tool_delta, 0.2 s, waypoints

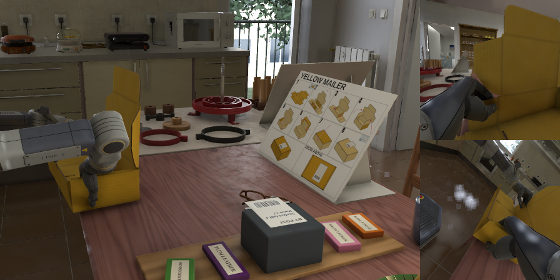R -266 444 935, -3 100 5, -46 -6 88, 4, tips 15 49 121, 20 67 125, 4 67 125, -13 68 122, -28 70 109. L -290 407 1231, 65 59 -49, -76 47 -45, 0, tips 17 -40 124, 21 -55 126, 4 -50 124, -12 -49 122, -27 -50 109. Base. Camera 1219, 0 30 96, 100 -1 0

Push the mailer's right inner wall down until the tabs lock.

R500496502500509503497t503521488i500486495m500492497r500495499l501497500 L493499496502498499501t494476489i498523488m501506496r500500500l500499500 B500500500
